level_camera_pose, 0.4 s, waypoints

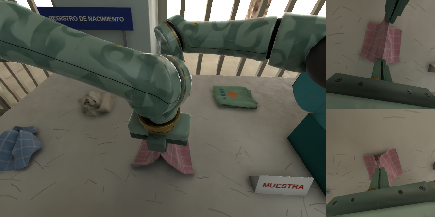R 14 318 331, -5 98 -20, 99 1 -17, 2. L -4 318 216, 2 98 20, 98 1 -18, 3. Base. Head 3 42. Camera 427, 0 67 74, 100 0 0
R503579333495598480599501483002 L499580304502598520598501482003 B500500500 E500500

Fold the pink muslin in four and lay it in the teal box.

R507569332492598481595502468000 L498569304504598520595503468000
